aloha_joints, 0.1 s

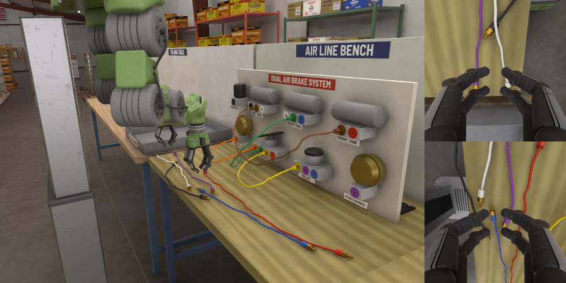R joints -51 -12 79 20 33 -106 81, 357 140 896, 0 -1 -100, 100 6 0, 19, tips 18 -17 146, 18 17 146, -18 18 146, -18 -18 146. L joints 52 -3 62 33 38 -114 -18, 362 559 894, 0 -2 -100, -100 5 0, 18, tips 19 17 146, 18 -17 147, -18 -17 146, -18 17 146. Torso joints 811. Base. Camera -116 -978 1360, 41 87 -28, 90 -44 -4
[0.916, -0.046, 1.077, 0.571, 0.665, -1.982, -0.314, 0.15, 0.019, 0.017, 0.146, 0.018, -0.017, 0.147, -0.018, -0.017, 0.146, -0.018, 0.017, 0.146, -0.887, -0.214, 1.383, 0.349, 0.580, -1.846, 1.410, 0.15, 0.018, -0.017, 0.146, 0.018, 0.017, 0.146, -0.018, 0.018, 0.146, -0.018, -0.018, 0.146, 0.811, 0.000, 0.000, 0.000]

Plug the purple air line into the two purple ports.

[0.997, 0.021, 0.992, 0.541, 0.610, -1.888, -0.286, 0.14, 0.019, 0.018, 0.146, 0.018, -0.017, 0.147, -0.018, -0.017, 0.146, -0.018, 0.017, 0.146, -0.976, -0.104, 1.281, 0.282, 0.548, -1.758, 1.606, 0.15, 0.018, -0.018, 0.147, 0.018, 0.018, 0.147, -0.018, 0.018, 0.146, -0.018, -0.017, 0.146, 0.811, 0.000, 0.000, 0.000]
